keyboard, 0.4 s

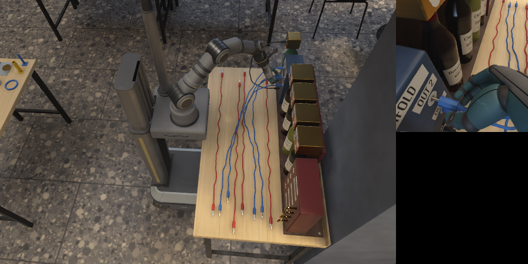R 360 1272 1120, 69 69 24, -11 42 -90, 21, tips 13 22 104, 18 56 105, 3 56 105. Base. Camera 1476, -5 85 52, 100 5 0

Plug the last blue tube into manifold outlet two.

> a8 f1 w1 k1 e4 l11 middle 1 1 0
